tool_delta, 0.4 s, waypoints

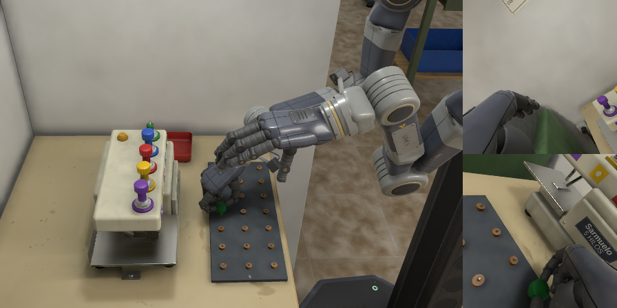R 5 877 902, 0 100 0, -87 0 -49, 11, tips 18 28 106, 18 65 108, 6 44 69, -10 40 61, -21 39 56. L 54 523 641, -47 88 -7, 87 47 13, 96, tips 15 12 123, 21 -106 124, 4 -106 125, -13 -107 122, -28 -104 102. Base. Camera 1661, 2 62 79, 100 -4 0

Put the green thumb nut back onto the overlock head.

R500500489500500500489t500504498i501493497m500500495r500501495l500501497 L500500500 B500500500
